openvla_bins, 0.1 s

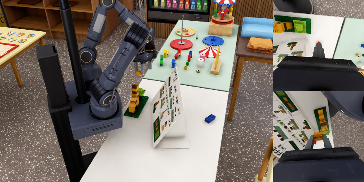R 17 -117 1607, 5 82 57, -87 -25 43, 31. L 89 -155 1779, 5 81 58, 35 -56 75, 0. Base. Camera 1118, -5 -81 -58

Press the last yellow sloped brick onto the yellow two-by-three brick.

122 139 141 128 120 122 1 128 128 128 128 128 128 0 128 128 128
